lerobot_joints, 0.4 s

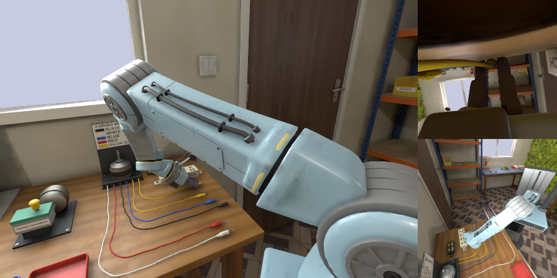R joints 12 69 -27 85 -43 63 -65, 456 -372 14, -59 -49 -64, 64 -77 0, 11. Torso joints 531. Base. Camera 166 226 431, 34 -87 -35, -93 -36 -3
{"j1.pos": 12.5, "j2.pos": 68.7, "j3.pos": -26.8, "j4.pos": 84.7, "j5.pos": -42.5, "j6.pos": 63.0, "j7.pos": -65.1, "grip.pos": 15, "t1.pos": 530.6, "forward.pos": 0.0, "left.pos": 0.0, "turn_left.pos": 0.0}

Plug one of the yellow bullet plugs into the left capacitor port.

{"j1.pos": 12.7, "j2.pos": 66.4, "j3.pos": -26.7, "j4.pos": 85.7, "j5.pos": -42.4, "j6.pos": 63.3, "j7.pos": -66.1, "grip.pos": 8, "t1.pos": 530.7, "forward.pos": -0.1, "left.pos": 0.0, "turn_left.pos": 0.0}
